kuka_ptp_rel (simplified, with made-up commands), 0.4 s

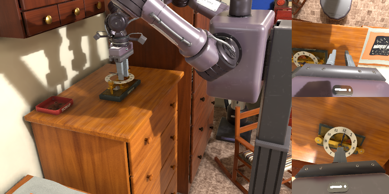R joints 120 -1 -127 60 -74 44 122, 591 -38 127, -1 0 -100, 43 -90 0, 0. L joints 140 31 -123 110 -72 37 -14, 448 145 171, 0 0 -100, -8 100 0, 28. Torso joints 761. Base. Camera -125 1020 574, 43 -79 -43, -89 -46 -4

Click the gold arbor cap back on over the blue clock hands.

R: PTP_REL {A1 0.42, A2 -0.26, A3 0.03, A4 -0.33, A5 -0.47, A6 0.48, A7 -0.33}
L: PTP_REL {A1 -0.01, A2 0.07, A3 0.02, A4 0.15, A5 0.03, A6 -0.08, A7 0.10}
